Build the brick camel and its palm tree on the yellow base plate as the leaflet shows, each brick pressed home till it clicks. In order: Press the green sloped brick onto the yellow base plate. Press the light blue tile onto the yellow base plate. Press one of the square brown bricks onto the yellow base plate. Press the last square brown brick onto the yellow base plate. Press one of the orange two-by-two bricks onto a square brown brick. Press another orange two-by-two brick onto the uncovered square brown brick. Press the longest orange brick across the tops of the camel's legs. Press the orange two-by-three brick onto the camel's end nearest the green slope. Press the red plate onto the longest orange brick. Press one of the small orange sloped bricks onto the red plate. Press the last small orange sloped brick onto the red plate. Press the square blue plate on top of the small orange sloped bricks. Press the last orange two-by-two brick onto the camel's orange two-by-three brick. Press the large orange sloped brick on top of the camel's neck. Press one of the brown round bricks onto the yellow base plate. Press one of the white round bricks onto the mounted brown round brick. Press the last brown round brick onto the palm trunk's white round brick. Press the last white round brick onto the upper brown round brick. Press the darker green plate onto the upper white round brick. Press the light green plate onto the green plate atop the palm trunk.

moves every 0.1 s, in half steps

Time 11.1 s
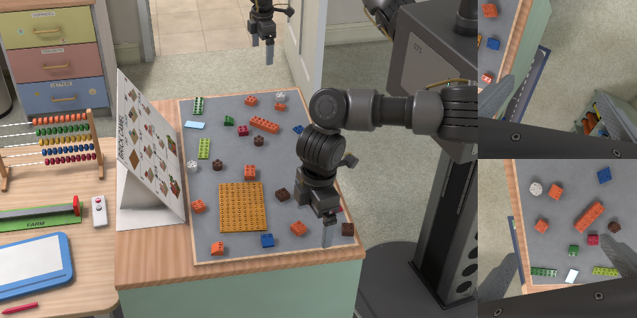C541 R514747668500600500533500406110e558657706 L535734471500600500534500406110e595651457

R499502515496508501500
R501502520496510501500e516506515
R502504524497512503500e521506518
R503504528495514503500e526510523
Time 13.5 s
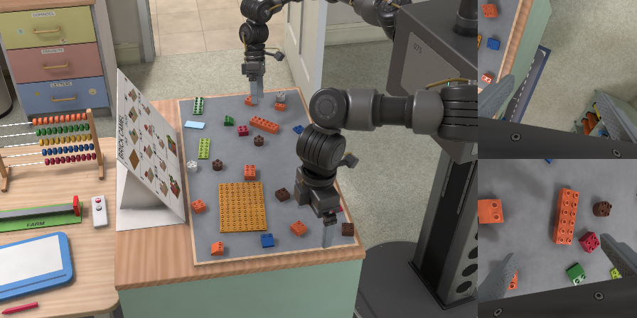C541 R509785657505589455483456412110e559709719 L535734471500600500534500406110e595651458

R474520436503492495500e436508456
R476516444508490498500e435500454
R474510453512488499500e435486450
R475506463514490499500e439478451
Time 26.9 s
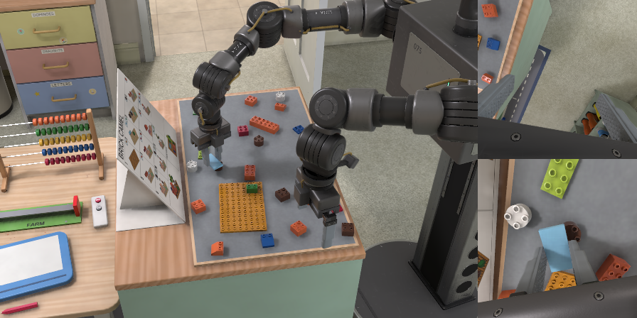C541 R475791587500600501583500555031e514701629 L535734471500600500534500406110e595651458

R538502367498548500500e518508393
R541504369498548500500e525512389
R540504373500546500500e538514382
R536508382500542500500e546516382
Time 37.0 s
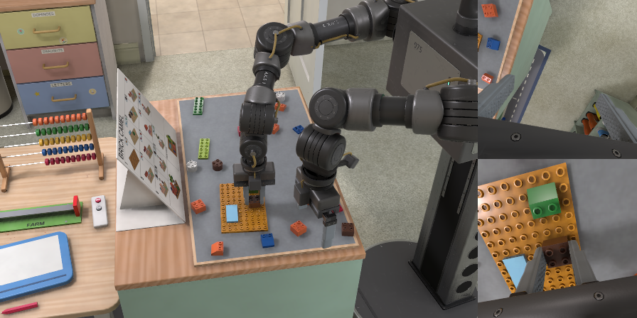C541 R505797553500600500600500505031e519703606 L535734471500600500534500406110e595651457

R500510500
R500510500
R500512500
R500510500
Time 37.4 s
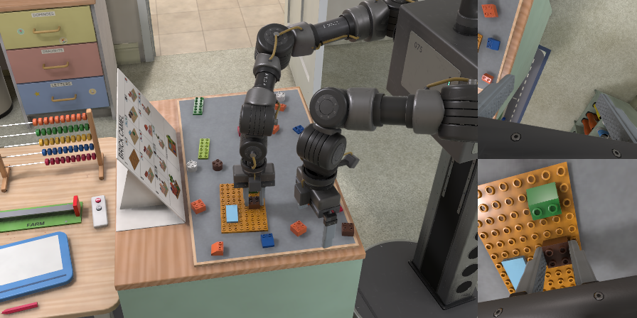C541 R505798553500600500600500505031e519704606 L535733471500600500534500406110e595651457

R500510500
hold
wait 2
R500506500e500498498
R500502500e500494498
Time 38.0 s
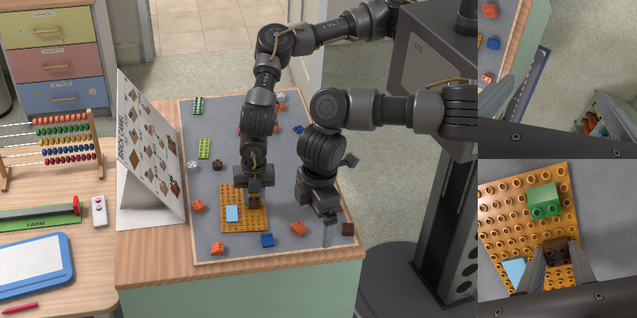C541 R505798553500600500600500505031e519704606 L535734471500600500534500406110e595651457

R500500500
R500498500500500500511
hold
hold
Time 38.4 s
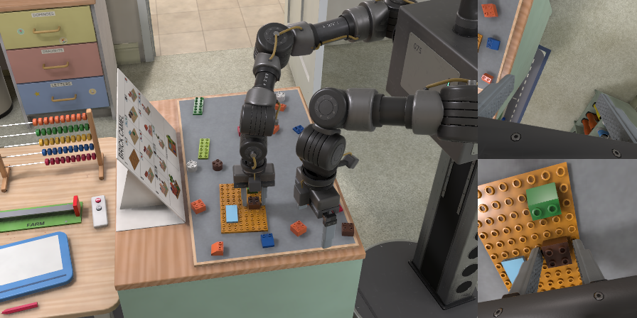C541 R505798553500600500600500505042e519703606 L535734471500600500534500406110e595651458

hold
R500496500 L501502504500502500460
R500476500 L510514516500516500460
R500454508500498500500 L521530534500534500460
R501448547498490500500 L534552558500558500460
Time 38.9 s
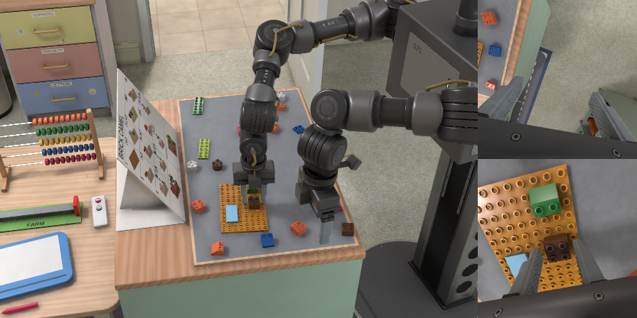C541 R505794553500600500600500506042e519700607 L537736474500600500524500403082e595652457

R502458594500480500506 L545570576500576500466
R500476630500472500500e473466628 L550580589500586500500e484522500
R499486642500470498500e483470634 L550582595500590500500e472522511
R500492646500468498500 L551586595500592500500e461528520
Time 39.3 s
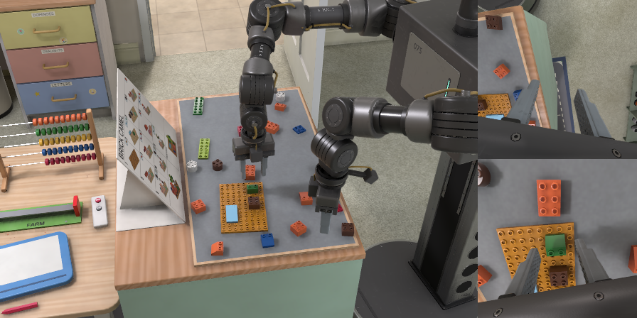C541 R505788575499600500598501522048e514694629 L546751490500600499469499405048e592656457

R502492644500468498500 L555588592502594500500e451536528
R501496642500468500500 L554588590502592500500e445540538
R502496644502470500500 L552588590500592500500
R502500646502470500500 L552588590500590500500
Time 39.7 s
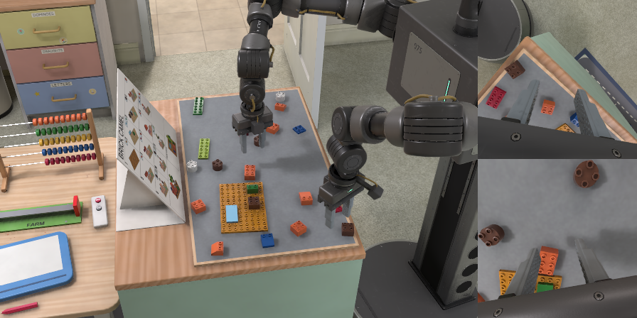C541 R505787603500600500591500542048e516690657 L556769508500600500418500443048e581664464

R499500642500468500500 L550586589500586500500
R500502644500468500500 L546584580502578500500
R500500644500468500500e555494618 L539576569502568500500e448562566
R503502643502468500500 L528560547500548500500
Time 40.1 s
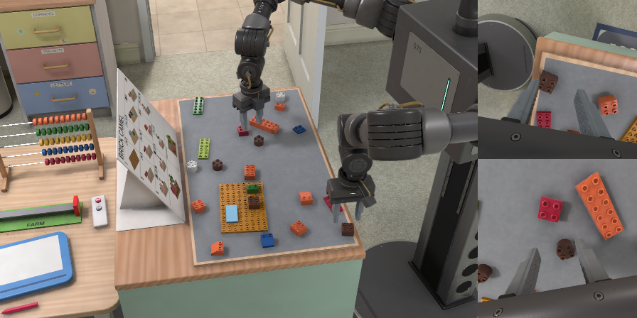C541 R504787632500600499579501561048e525690682 L565785524500600500400500493048e569676476

R503502641502468500500 L519544528500530500500
R502506644502468500500 L509524512500514500500
R501508640500470500500
R500510630500472500500 L500500500
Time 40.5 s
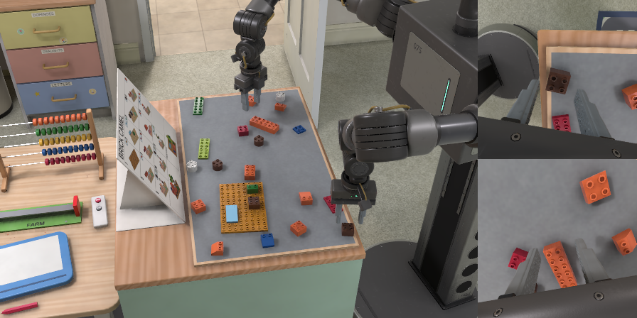C541 R505788659500600500565500576048e539692702 L567791528500600500400500507048e566682481

R501512615500474500500
R500514586502480500500
R501516557502486501500
R500510527
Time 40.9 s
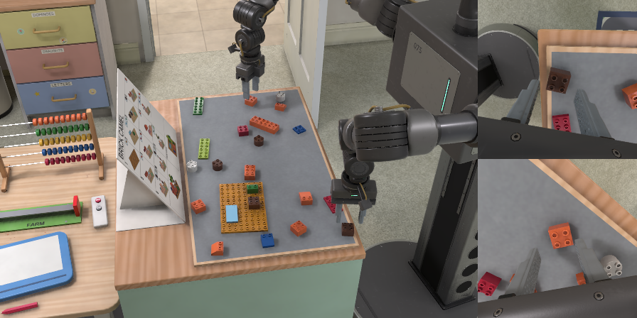C541 R505791678500600500553500585048e548695711 L568791528500600500400500507048e566682481

R500504508
hold
hold
hold
L500518498500502500500
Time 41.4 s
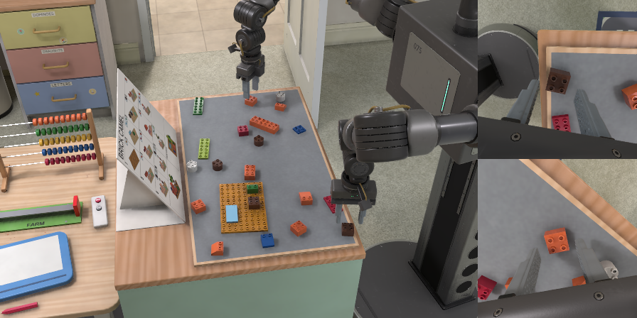C541 R505791679500600500553500585048e549696712 L567791528500600500400500507048e566681481

L499534496500504500500
L501542498e495550489
L500536498e499556486
L500524500
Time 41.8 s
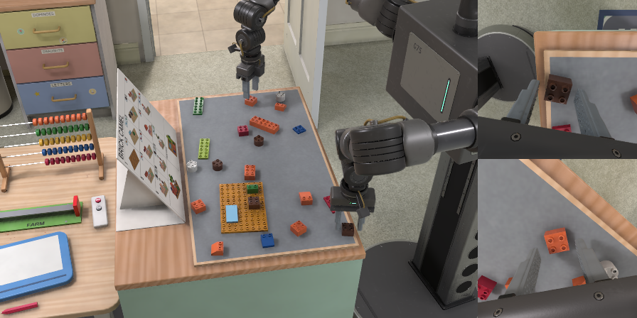C541 R505791679500600500553500585048e549696712 L567798527500600500400500509048e565690480

L500512500500500500460
L502504500500500500460
L502502500500500500460
hold
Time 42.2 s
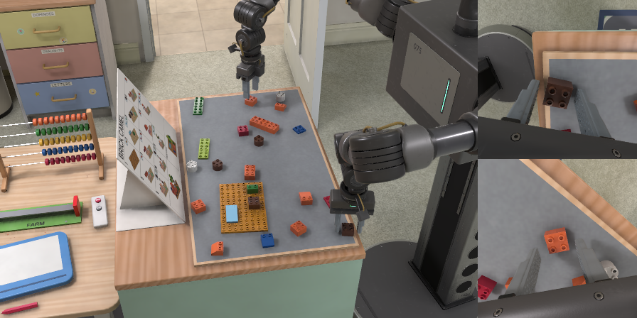C541 R505791679499600500553500585048e549696712 L567800527500600500400500509048e565692479

L500500500
hold
hold
L500500500500500500464
